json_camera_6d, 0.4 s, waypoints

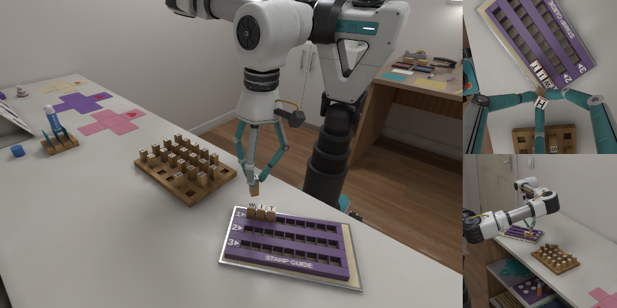R 51 52 565, 0 83 56, -98 11 -17, 16, tips 0 -12 199, 13 7 200, -14 8 200. Base. Camera 477, 0 -83 -56
{"arm": {"position": [0.051, 0.052, 0.565], "rotation": [0.201, 0.548, -0.812, -0.979, 0.114, -0.166], "gripper": 0.016, "thumb": [0.000, -0.012, 0.199], "index": [0.013, 0.007, 0.200], "middle": [-0.014, 0.008, 0.200]}, "base": [0.000, 0.000, 0.000]}

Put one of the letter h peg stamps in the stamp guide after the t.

{"arm": {"position": [0.109, 0.078, 0.544], "rotation": [-0.211, 0.545, -0.812, -0.978, -0.113, 0.178], "gripper": 0.001, "thumb": [0.000, -0.011, 0.199], "index": [0.006, 0.006, 0.198], "middle": [-0.007, 0.006, 0.198]}, "base": [0.000, 0.000, 0.000]}
